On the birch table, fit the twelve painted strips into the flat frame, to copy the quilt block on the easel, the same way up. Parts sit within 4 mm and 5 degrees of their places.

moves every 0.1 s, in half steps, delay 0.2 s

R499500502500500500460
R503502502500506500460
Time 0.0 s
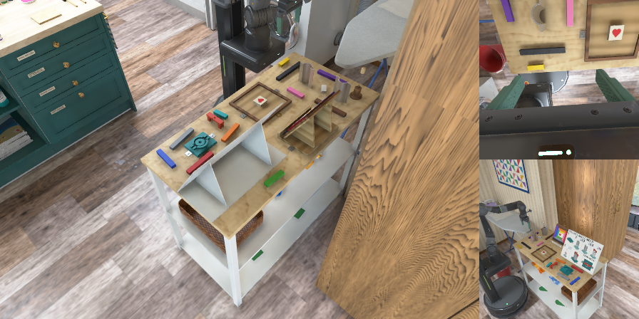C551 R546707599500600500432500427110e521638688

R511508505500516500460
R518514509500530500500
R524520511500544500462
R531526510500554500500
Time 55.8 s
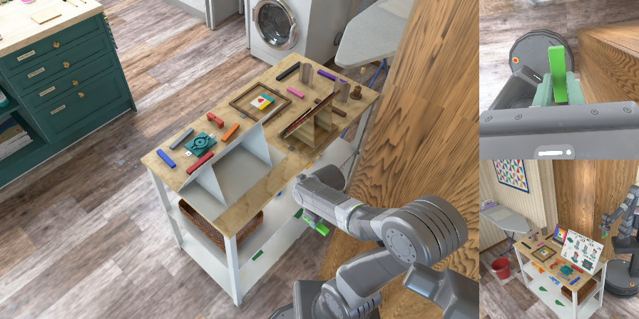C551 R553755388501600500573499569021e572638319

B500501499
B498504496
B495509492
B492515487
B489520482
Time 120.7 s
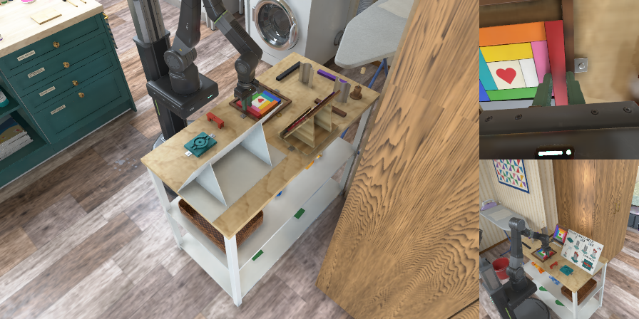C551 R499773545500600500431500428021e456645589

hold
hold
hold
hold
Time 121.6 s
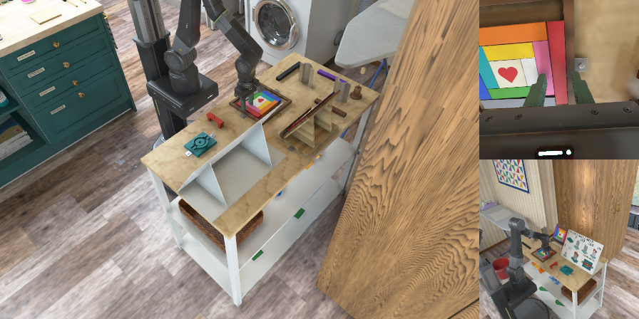C551 R500770546500600500431500428038e455644590

R573478508
R591486510
R602494510501498498500
R607496511
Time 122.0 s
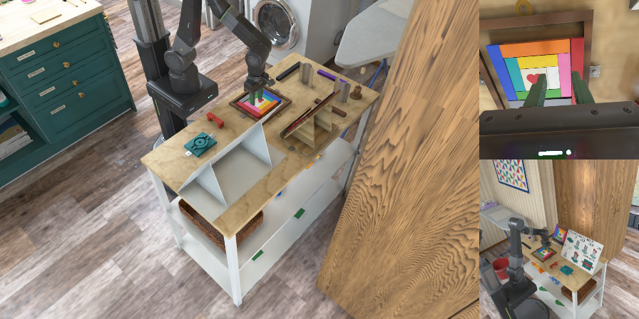C551 R515765547499600500431499428038e460646591

R606496513
R606496513
R607496511498498499500
R607496511
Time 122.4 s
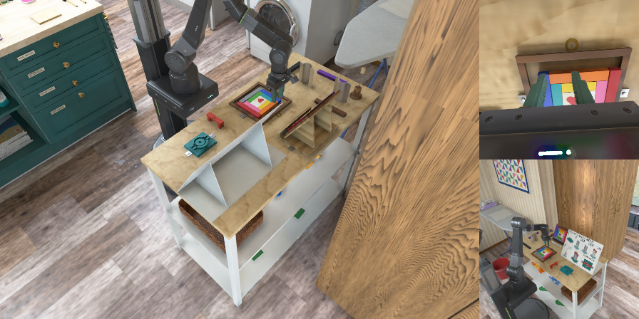C551 R539764550500600500432500427038e474653590

R606496513
R604496511501498498500
R598496510
R589498509
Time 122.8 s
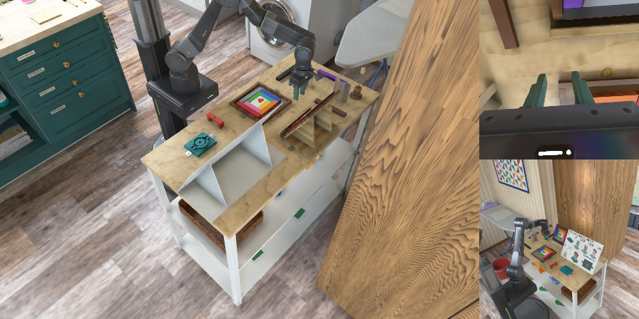C551 R563764552499600500433499426038e489663590

R573502508
R557506508
R540508504501498498500
R525512502
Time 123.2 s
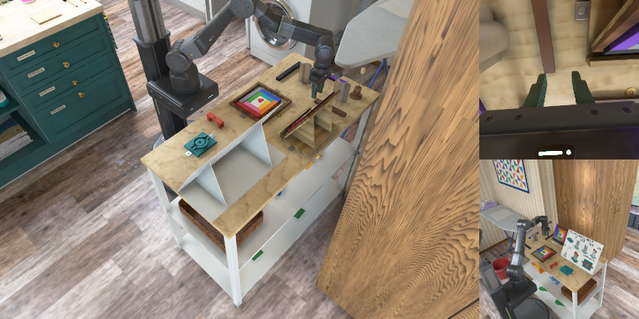C551 R580764554500600500433500426038e501674590

R509508501
hold
hold
hold
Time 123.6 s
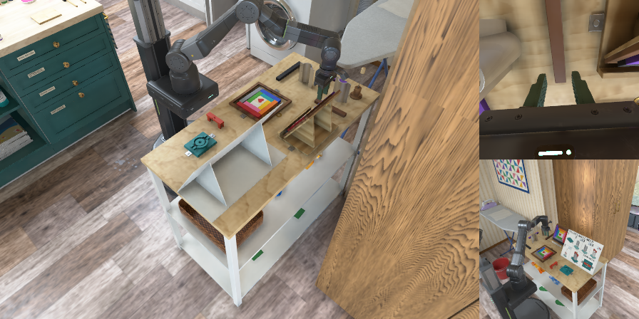C551 R584766554500600500434500425038e503678590

hold
hold
hold
R496496500
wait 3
R500512500
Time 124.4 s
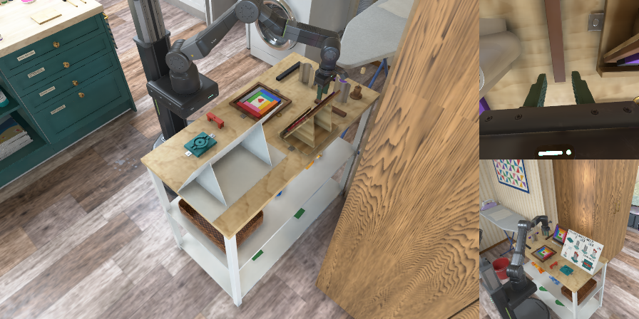C551 R584766554500600500434500425038e503677590

R500524500
R498532499
R497532501
R497526501
R498516499
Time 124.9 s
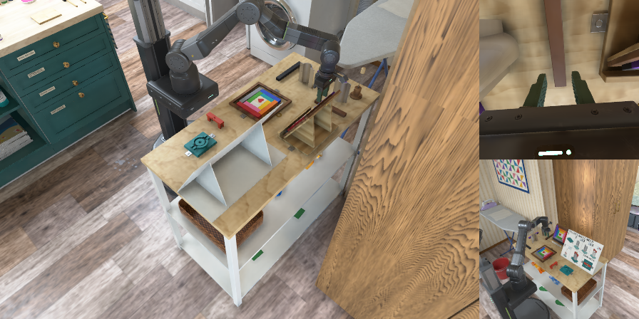C551 R584772554500600500434500425038e505680589

R498508499
R497502501
hold
hold
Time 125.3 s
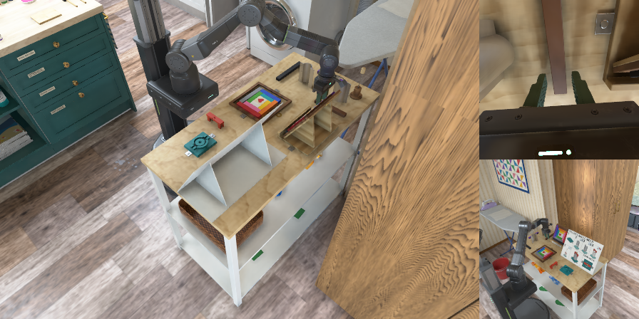C551 R584775554500600500434500425038e506681589

R498498499500500500478
hold
hold
hold
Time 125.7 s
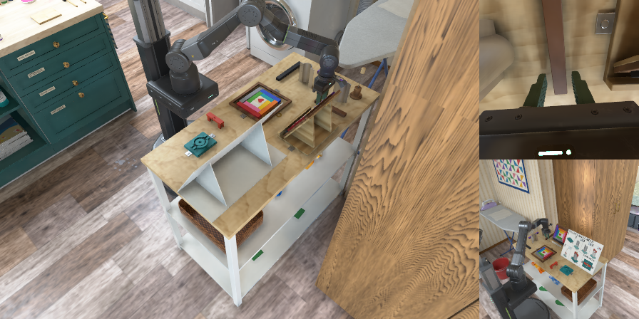C551 R584775554500600500434500425021e506681589

R497496501
R497486501
R497472501498500499494
R493456503498502499500
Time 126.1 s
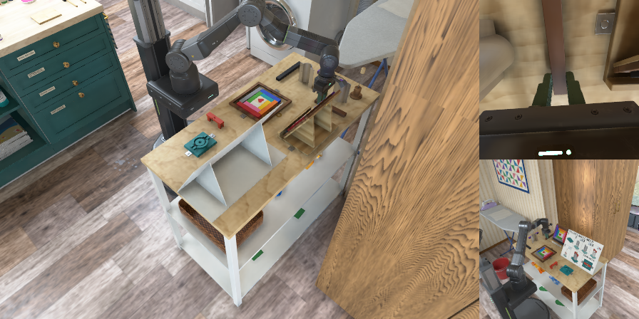C551 R584775554500600500434500425021e506680589

R489444507500506500500
R477436518500518500500
R464432531500532500500
R447440547500542500500
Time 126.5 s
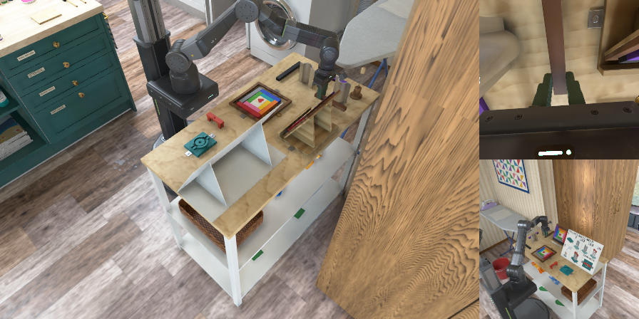C551 R581762557500600500426500433021e501674591

R434452555500548500500
R426464557500552500500
R418470550502552501500
R412474523502552501500
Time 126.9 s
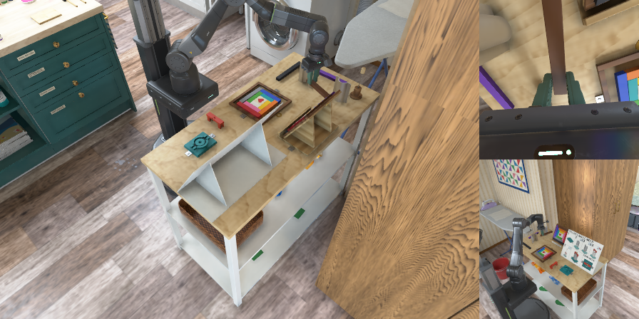C551 R568753568500600499409500460021e487660598

R411474491500552500500
R418478457500552500500
R427486435502550501500
R436508429502550501500
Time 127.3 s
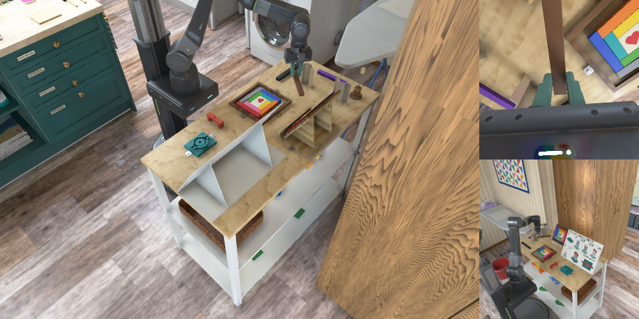C551 R548747565500600500400500503021e472650599

R445532434500552500500
R460554451497552501500
R474564470497550501500
R484560485500550500500
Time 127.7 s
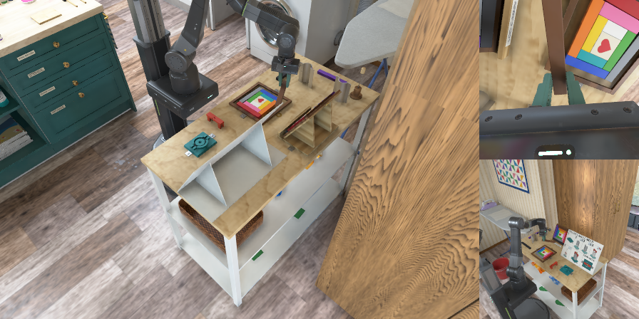C551 R538754553500600500407500537021e469649593

R491552492500546500500
R495538497498534499500
R497526501498522499500
R497512501500512500500
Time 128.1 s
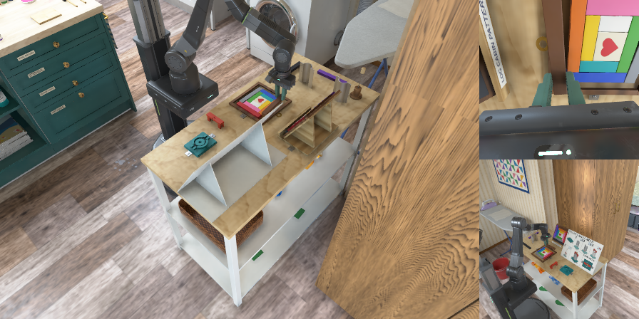C551 R536766550500600500425500566021e473652590

hold
R499498502
R499498502
hold
